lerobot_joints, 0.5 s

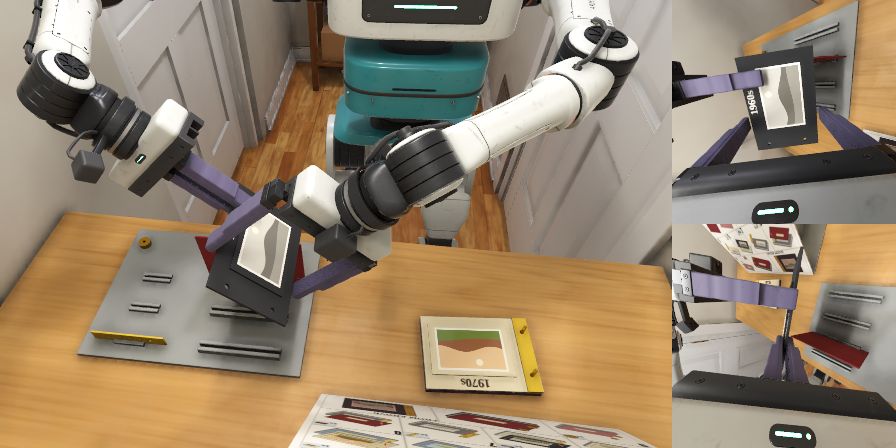R joints 110 62 -111 85 142 -74 14, 491 -238 224, -1 70 -72, 0 -72 -70, 6. L joints 90 -5 -87 44 -59 59 41, 567 -208 204, 0 -72 -70, -1 70 -72, 128. Torso joints 373. Base. Camera 902 -75 686, -65 -7 -76, -8 100 -2
{"right_j1.pos": 110.4, "right_j2.pos": 61.7, "right_j3.pos": -111.2, "right_j4.pos": 84.6, "right_j5.pos": 142.3, "right_j6.pos": -74.4, "right_j7.pos": 13.7, "right_grip.pos": 5, "left_j1.pos": 90.4, "left_j2.pos": -5.4, "left_j3.pos": -86.8, "left_j4.pos": 44.1, "left_j5.pos": -59.0, "left_j6.pos": 58.9, "left_j7.pos": 41.4, "left_grip.pos": 100, "t1.pos": 373.4, "forward.pos": 0.0, "left.pos": 0.0, "turn_left.pos": 0.0}

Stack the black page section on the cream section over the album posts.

{"right_j1.pos": 110.5, "right_j2.pos": 61.9, "right_j3.pos": -111.2, "right_j4.pos": 84.8, "right_j5.pos": 142.3, "right_j6.pos": -74.2, "right_j7.pos": 13.9, "right_grip.pos": 0, "left_j1.pos": 90.4, "left_j2.pos": -5.4, "left_j3.pos": -86.8, "left_j4.pos": 44.1, "left_j5.pos": -59.0, "left_j6.pos": 58.9, "left_j7.pos": 41.4, "left_grip.pos": 87, "t1.pos": 373.4, "forward.pos": -0.1, "left.pos": 0.1, "turn_left.pos": 0.0}
